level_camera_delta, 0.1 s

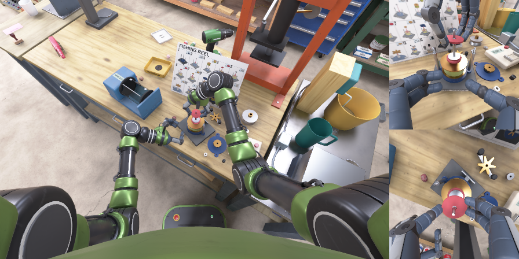R 7 740 472, -8 100 1, 100 8 -6, 38, tips 0 -28 145, 12 27 146, -12 27 146. L -66 776 408, 67 47 58, 62 8 -78, 36, tips 0 27 129, 12 -26 131, -12 -27 131. Base. Camera 1802, 0 89 46, 100 0 0

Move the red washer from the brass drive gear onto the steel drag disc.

R501517500500500500485t500513497i500489497m500488496 L500500500500500500501t500500500i500500500m500500500 B500500500
